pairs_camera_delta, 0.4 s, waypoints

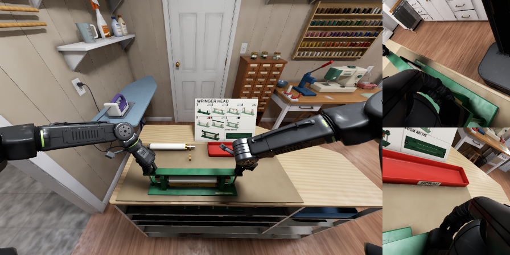R 214 185 561, -11 82 56, 76 -29 58, 28, tips 17 18 104, 18 60 105, 4 57 105, -9 35 48, -18 34 43. L -198 183 564, -15 72 68, -92 -35 17, 27, tips 9 -19 104, 22 -58 105, 5 -59 105, -8 -35 48, -18 -35 43. Base. Camera 669, 0 -76 -65

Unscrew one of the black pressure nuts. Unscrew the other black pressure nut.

R: position x=-2 y=-1 z=+1 rotation rx=-0.1 ry=-40.0 rz=-32.7 grip=-15 thumb thumb_x=-3 thumb_y=+32 thumb_z=-13 index index_x=+0 index_y=-17 index_z=-5 middle middle_x=+0 middle_y=-13 middle_z=-6 ring ring_x=+0 ring_y=+0 ring_z=+0 little little_x=+0 little_y=+1 little_z=+0 | L: position x=+0 y=-1 z=+1 rotation rx=+0.1 ry=-37.8 rz=-31.9 grip=-15 thumb thumb_x=+12 thumb_y=-34 thumb_z=-14 index index_x=-4 index_y=+18 index_z=-6 middle middle_x=-1 middle_y=+18 middle_z=-7 ring ring_x=-1 ring_y=-1 ring_z=-1 little little_x=+0 little_y=-1 little_z=+0 | base forward=+0 left=+0 turn_left=+0.0
